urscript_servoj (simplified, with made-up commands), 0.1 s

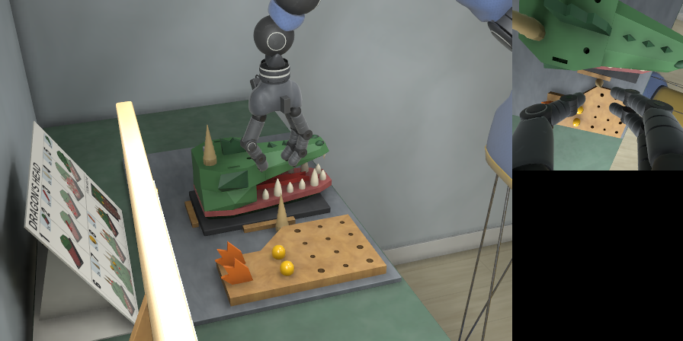R joints 132 18 -128 112 -56 29 -21, 693 -45 194, 0 -1 -100, -94 -34 1, 42, tips 0 -33 177, 15 31 178, -15 32 178. Torso joints 635. Base. Camera 870 1090 809, -10 -87 -49, -99 13 -3
servoj([2.3114, 0.3198, -2.2317, 1.9560, -0.9697, 0.5060, -0.3609])
rq_move(185)
set_thumb([0.000, -0.033, 0.177])
set_index([0.015, 0.031, 0.178])
set_middle([-0.015, 0.032, 0.178])
set_torso([0.635])
set_base([0.000, 0.000, 0.0000])

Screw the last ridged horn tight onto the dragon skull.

servoj([2.2750, 0.3147, -2.2368, 1.9801, -0.9505, 0.4531, -0.5253])
set_base([0.000, 0.000, -0.0001])
